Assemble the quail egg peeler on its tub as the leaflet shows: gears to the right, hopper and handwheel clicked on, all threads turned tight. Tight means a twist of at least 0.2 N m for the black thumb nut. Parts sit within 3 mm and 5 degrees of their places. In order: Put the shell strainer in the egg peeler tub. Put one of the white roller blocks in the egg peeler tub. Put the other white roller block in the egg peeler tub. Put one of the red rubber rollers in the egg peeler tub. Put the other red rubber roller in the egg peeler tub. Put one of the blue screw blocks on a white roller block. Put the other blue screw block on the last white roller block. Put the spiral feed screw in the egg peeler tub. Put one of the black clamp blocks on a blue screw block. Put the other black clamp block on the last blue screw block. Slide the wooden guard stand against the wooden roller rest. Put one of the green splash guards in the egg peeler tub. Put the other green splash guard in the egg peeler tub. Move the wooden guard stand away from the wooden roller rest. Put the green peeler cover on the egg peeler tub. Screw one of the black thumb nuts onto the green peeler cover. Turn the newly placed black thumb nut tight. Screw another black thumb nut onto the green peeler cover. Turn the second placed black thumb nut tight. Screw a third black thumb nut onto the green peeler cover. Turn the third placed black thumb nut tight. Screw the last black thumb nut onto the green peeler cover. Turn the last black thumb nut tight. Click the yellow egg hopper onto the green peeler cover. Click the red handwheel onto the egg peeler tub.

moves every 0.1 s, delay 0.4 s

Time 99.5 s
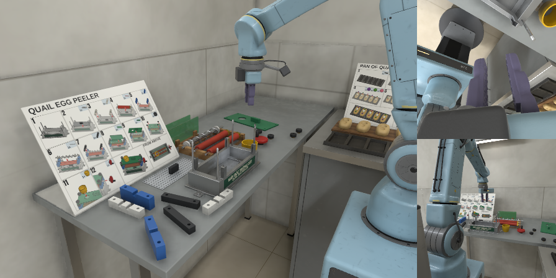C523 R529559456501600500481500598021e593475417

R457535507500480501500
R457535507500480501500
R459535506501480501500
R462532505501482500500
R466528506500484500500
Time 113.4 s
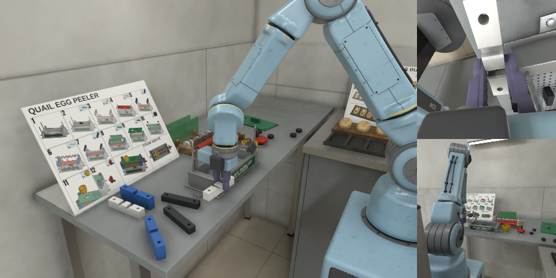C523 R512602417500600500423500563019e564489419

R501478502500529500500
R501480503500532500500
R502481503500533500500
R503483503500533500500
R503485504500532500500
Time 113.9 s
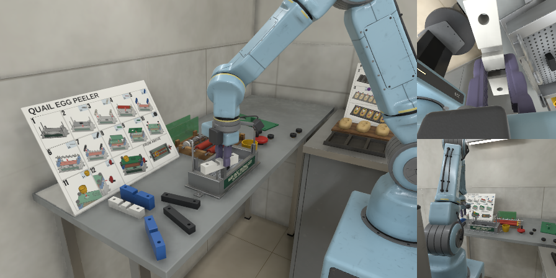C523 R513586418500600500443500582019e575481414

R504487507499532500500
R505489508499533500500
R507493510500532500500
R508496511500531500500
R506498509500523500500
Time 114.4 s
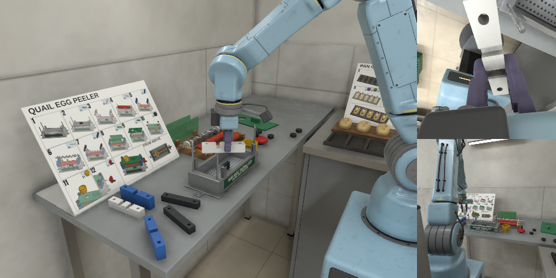C523 R514576420500600500502500600019e580478410

R504499507500515500500
R502500503500508499500
hold
R500500500500500500500
hold
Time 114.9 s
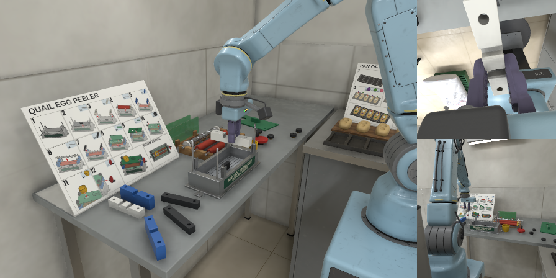C523 R517573425500600500552500586019e584477408

R499500501
R491501504
R482503507
R473505511
R468505512
R469505512
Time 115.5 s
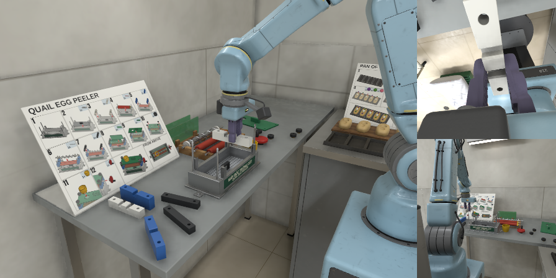C523 R518573425500600500555500583019e584477408

R474505510
R485506506
R494508502
R499509500
R500508500
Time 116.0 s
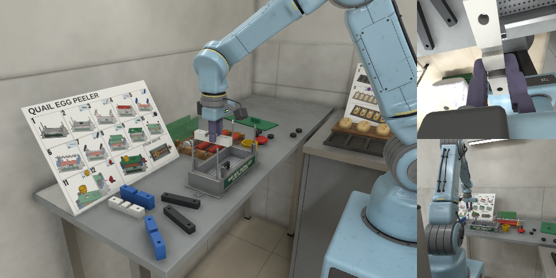C523 R504576431501600500555500583019e572483412

R500505500
hold
hold
hold
R500508500
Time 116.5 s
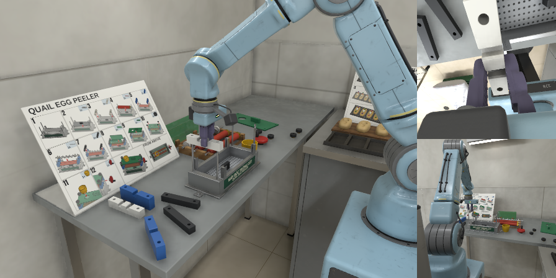C523 R500580432500600500555500583019e567486414

R500517500
R500523500
R500525500
R500525500
R500525500
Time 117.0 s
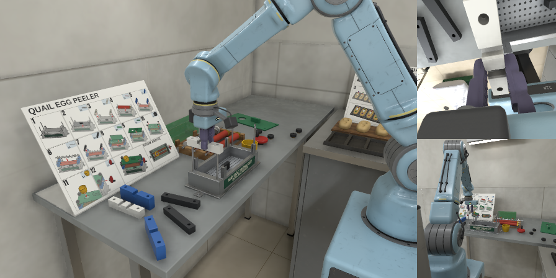C523 R500583432500600500555500583019e566486414

R500524500
R500523500
R500517500
R500510500
R500504500
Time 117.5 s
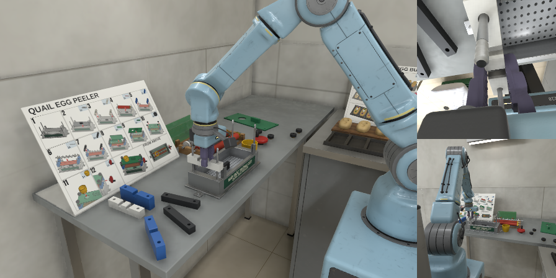C523 R500596432500600500555500583019e560491416

hold
R500501500
hold
R500501500500500500510
R500501500500500500508
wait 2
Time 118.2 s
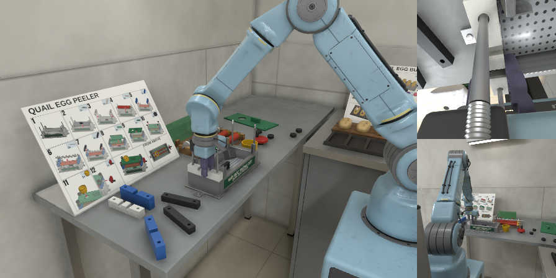C523 R500602432500600500555500583019e556494417

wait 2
R499492499
R498485498500501500500
R494481497500509500500
R489484497500518500500
R484490496500526500500
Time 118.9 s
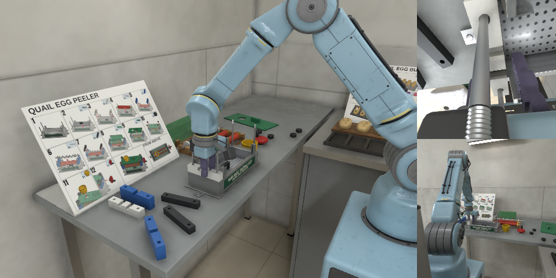C523 R500603432500600500555500583027e556494417

R482496495500532500503
R481500495500533500500
R480501495500533501500
R481500495500533501500
R481500495500533500500
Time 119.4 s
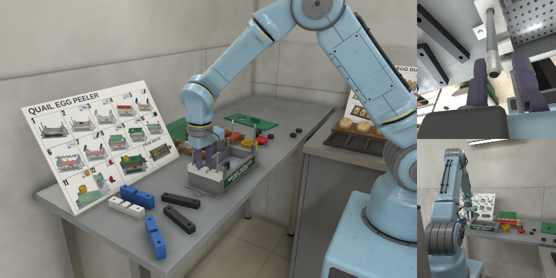C523 R495595431500600500574500567027e557492413

R481500495500534500500
R480500495500534500500
R481500494500534500500
R481500495499534501500
R481500495500533501500
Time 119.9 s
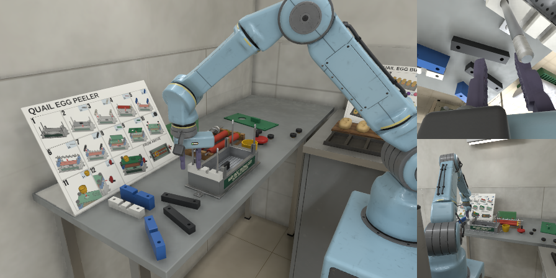C523 R485595428500600500599500510030e549498405

R481501496500533500500
R480501494500533500500
R480502495500534501500
R481502495500533501500
R481503495500533501500
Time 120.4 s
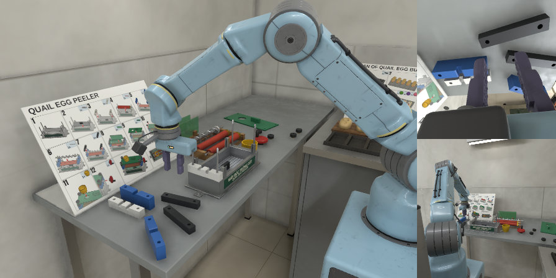C523 R474595425500600500586500449030e542505398

R481504495500534501500
R482505495500534500500
R482506495500533500500
R482506496500533501500
R482506496500533501500
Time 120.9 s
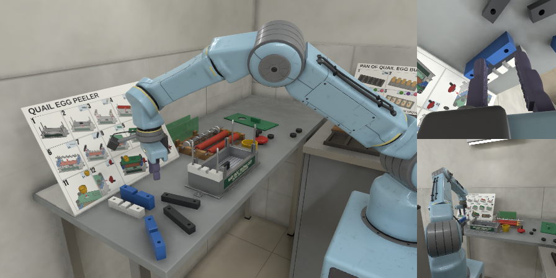C523 R464596422500600500539500408030e534515392

R483506495500531501500
R486506496500524500500
R491503498500516500500
R496501500500508501500
hold
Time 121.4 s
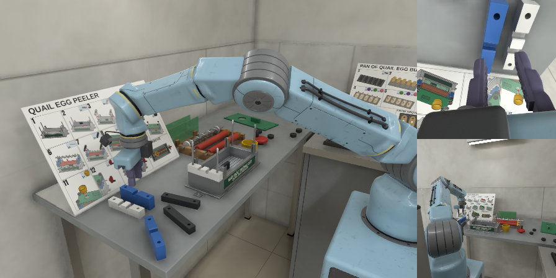C523 R454599419500600500476500403030e527528389

R500500500500500500500
hold
hold
R497510494
R495520490
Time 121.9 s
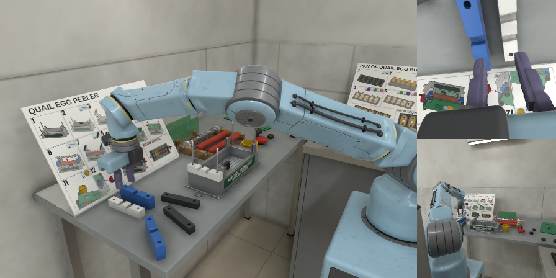C523 R450600418500600500451500413030e525534389

R494525490500500500500
R496524493
R498522496
R499519498
R499510499
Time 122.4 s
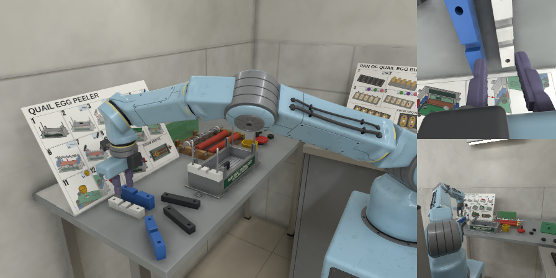C523 R449605416500600500451500413030e523537388

R499504499
hold
hold
R500500500500500500470
hold
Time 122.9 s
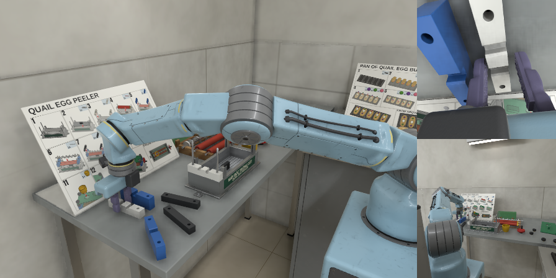C523 R447615414500600500451500413030e522543387

hold
hold
hold
hold
hold
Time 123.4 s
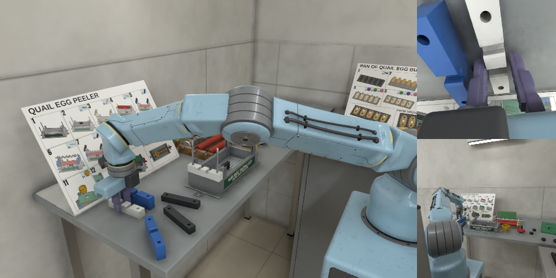C523 R447615413500600500451500413020e522543387

hold
R500490500
R501479501
R504471504500501500500
R508468509
R514463516
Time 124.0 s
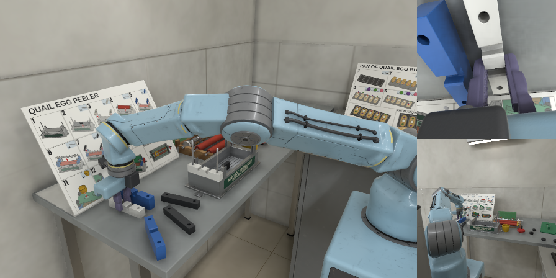C523 R447615413500600500451500413019e522543387

R519459522500501500500
R522457526
R523459526
R524461527500501499500
R525463529
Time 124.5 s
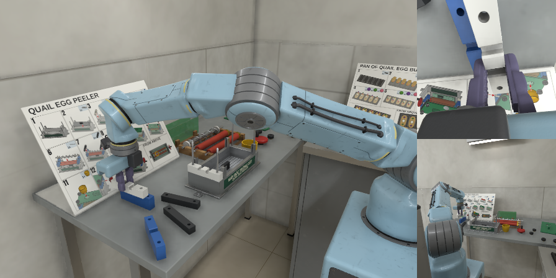C523 R450600417500600500451500413019e525533388

R527469533500502500500
R530476536
R533483538
R535490540500501499500
R535496541
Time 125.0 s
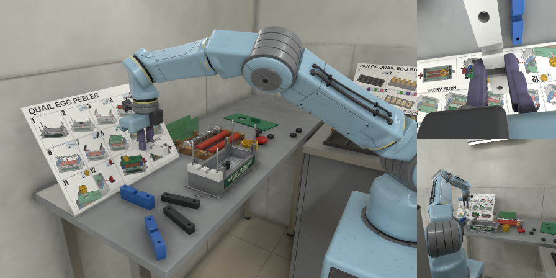C523 R463578432500600500449500414019e534516393

R534499541500501500500
R534501541
R535503541500501500500
R535505541
R534504540500501500500
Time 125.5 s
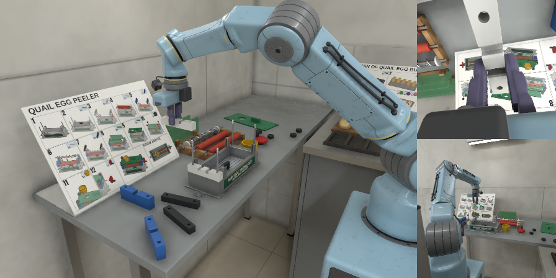C523 R480570453500600500447500415019e542505401

R532504538500502500500
R530505535
R522505525
R514503517
R506501507
